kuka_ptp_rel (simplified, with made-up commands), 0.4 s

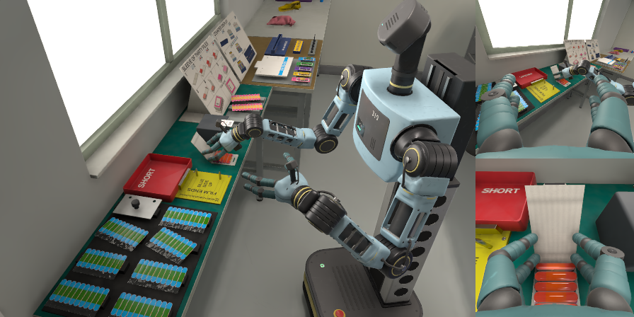R joints 12 7 -5 106 -13 -68 115, 604 -288 836, 76 -25 -60, -31 -95 0, 50, tips 19 -32 131, 19 34 131, -19 34 131, -19 -32 131. L joints 12 14 17 127 -93 85 -122, 452 146 1060, 42 -90 -12, -90 -43 7, 112, tips 19 66 131, 19 -66 131, -19 -66 131, -19 66 131. Torso joints 631. Base. Camera 591 891 1675, -6 -80 -60, -99 11 -3

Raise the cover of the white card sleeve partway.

R: PTP_REL {A1 0.52, A2 -0.03, A3 0.19, A4 -0.18, A5 0.63, A6 -0.76, A7 -0.57}
R: GRIP(35.1)
L: PTP_REL {A1 -0.04, A2 0.00, A3 0.04, A4 0.05, A5 0.03, A6 0.01, A7 0.00}
